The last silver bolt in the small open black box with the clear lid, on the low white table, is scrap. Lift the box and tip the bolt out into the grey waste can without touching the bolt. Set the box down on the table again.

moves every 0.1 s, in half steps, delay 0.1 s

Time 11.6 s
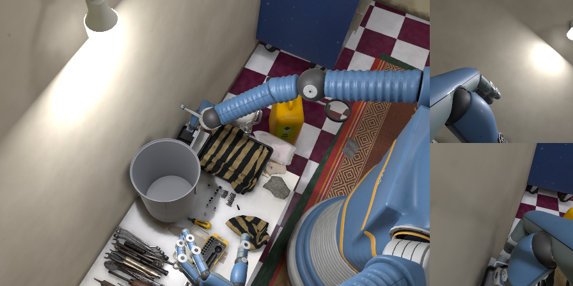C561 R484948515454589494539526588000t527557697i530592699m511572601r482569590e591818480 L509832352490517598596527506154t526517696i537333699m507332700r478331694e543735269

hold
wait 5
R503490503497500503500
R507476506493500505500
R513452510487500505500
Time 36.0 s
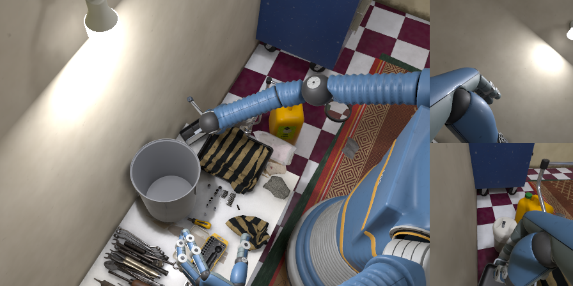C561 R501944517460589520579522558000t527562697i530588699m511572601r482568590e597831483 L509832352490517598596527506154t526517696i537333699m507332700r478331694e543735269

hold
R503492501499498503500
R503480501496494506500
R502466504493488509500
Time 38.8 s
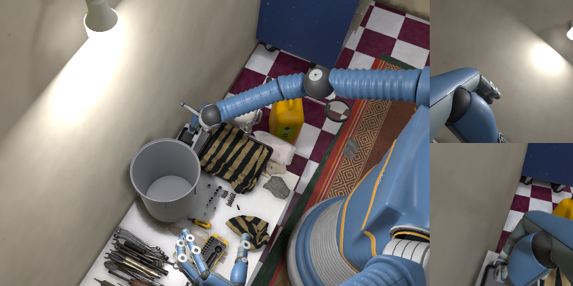C561 R484947510454588489544533583000t526562697i530588699m511572601r482568590e599830490 L509832352490517598596527506154t526517696i537333699m507332700r478331694e543735269

R504504500
hold
R503502501502500499500
hold
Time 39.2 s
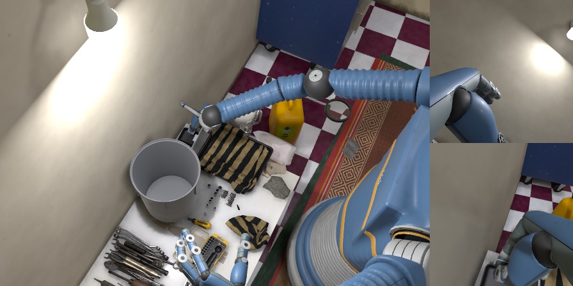C561 R485947510454588489544533583000t526562697i530588699m511572601r482568590e599830490 L509832352490517598596527506154t526517696i537333699m507332700r478331694e543735269

hold
hold
R502500499502498499500t502508498i501492498
R502500499504498498500t500501500i500499500
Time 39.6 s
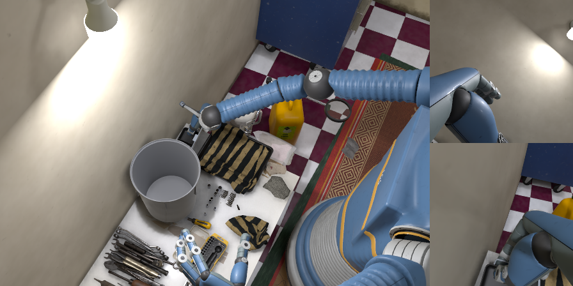C561 R485947510454588490544533584000t526562697i530588699m511572601r482568590e599831489 L509832352490517598596527506154t526517696i537333699m507332700r478331694e543735269

R502500499507496497500t500499500i500501500
R500498500512494497500t500498500i500502500
R501498502514492496500t501497499i500503499
R501496502514492496500t501491500i499508500m500500503r500498504
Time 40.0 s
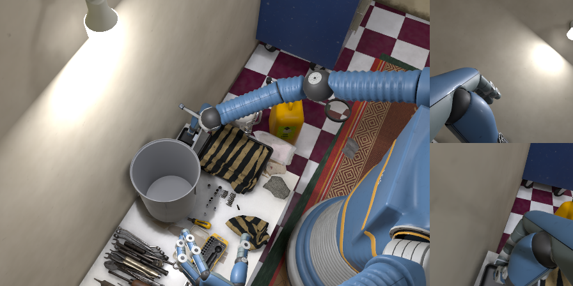C561 R484947510456589492542528586000t526559697i530591700m511572601r482568590e598831487 L509832352490517598596527506154t526517696i537333699m507332700r478331694e543735269

R501496502514492496500t501483500i498516499m500501507r500498508
R501498502514494496500t500487501i498516500m500499506r500498508
R501498502514492496500i498513500m500498511r500499509
R500500500512494497500t500499500i500502501m499500507r500499508
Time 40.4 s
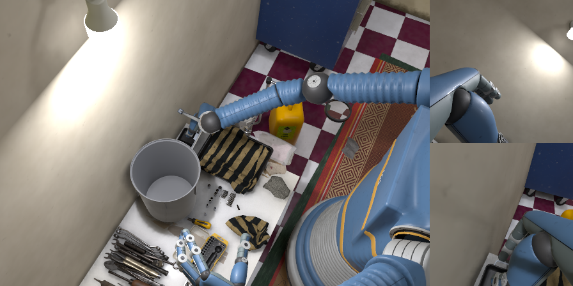C561 R484947511458591497539520590019t526544698i528609699m511571609r482566599e597831484 L509832352490517598596527506154t526517696i537333699m507332700r478331694e543735269

R501500502512494497500i500497501m499502506r500499507
R501500502510494498500i500495500m500500504
Rm500500503
Ri500498500m500500503
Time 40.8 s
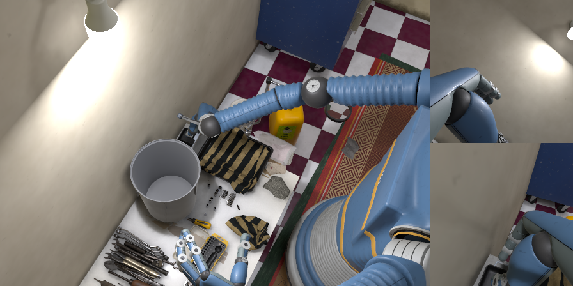C561 R484947512460592501536515592018t527545698i528606700m511571616r482565606e597832482 L509832352490517598596527506154t526517696i537333699m507332700r478331694e543735269

Rm500500503
Rm500499502
Rm500499502
hold
R504492500
R506478504
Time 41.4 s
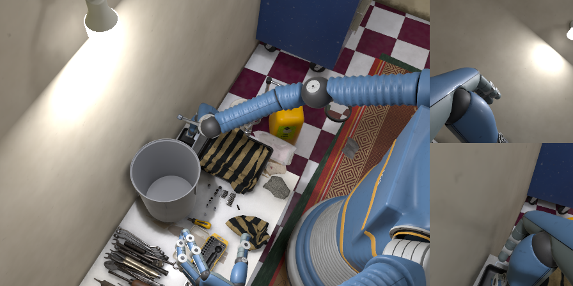C561 R484947511460592501535514592017t527545698i528605700m511570620r482565606e597832482 L509832352490517598596527506154t526517696i537333699m507332700r478331694e543735269

R509458507
R514438512
R517416514498500501500
R523394518494500502500e524426614
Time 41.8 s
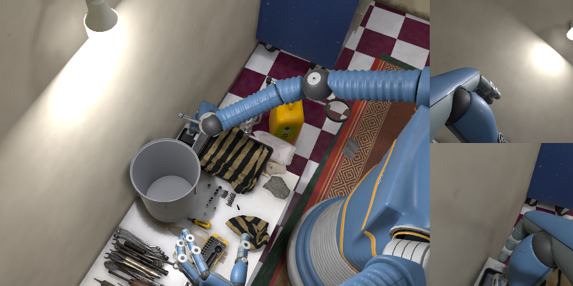C561 R485942512459591502535514592017t527545698i528605700m511570620r482565606e597828489 L509832352490517598596527505154t526517696i537333699m507332700r478331694e543735269

R530380520492502506500e535420624
R538372519486502508500e548418629
R551378513485504511500
R563392506483504512500
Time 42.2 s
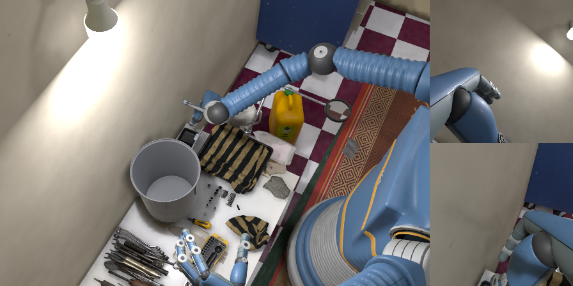C561 R490921515455589500536518592017t527545698i528605700m511570620r482565606e605812514 L509832352490517598596527505154t526517696i537333699m507332700r478331694e543735269

R570418496485502511500
R569448488
R553472486493500503500
hold
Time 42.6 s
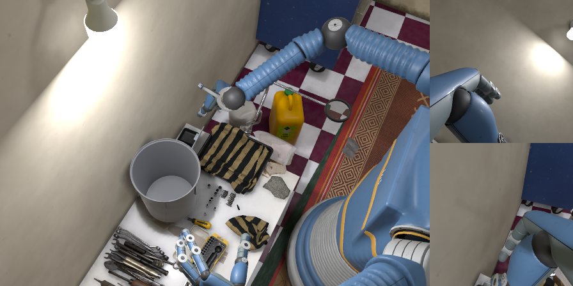C561 R500908514449586495535527590017t527545698i528605700m511570620r482565606e615805528 L509832352490517598596527505154t526517696i537333699m507332700r478331694e542735269

R514498496
R505500502
hold
hold
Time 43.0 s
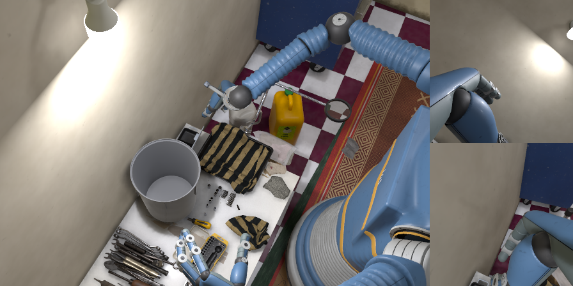C561 R503907513449586494536528589017t527545698i528605700m511570620r482565606e616804529 L509832352490517598596527505154t526517696i537333699m507332700r478331694e542735269

hold
hold
hold
hold
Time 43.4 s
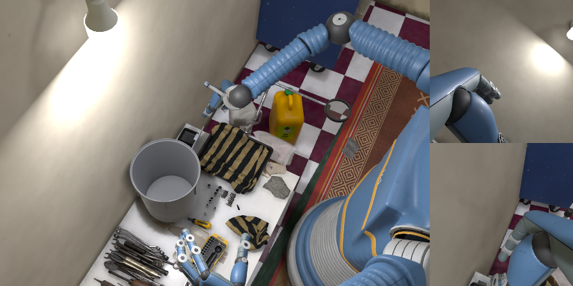C561 R503907513450586493536528589017t527545698i528605700m511570620r482565606e616804529 L509832352490517598596527505154t526517696i537333699m507332700r478331694e542735269

hold
hold
hold
hold
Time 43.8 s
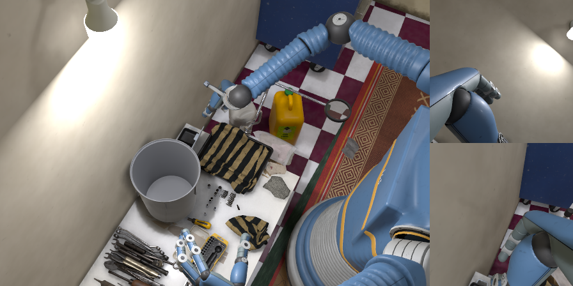C561 R503907513450586493536528589017t527545698i528605700m511570620r482565606e616804529 L509832352490517598596527505154t526517696i537333699m507332700r478331694e542735269

done
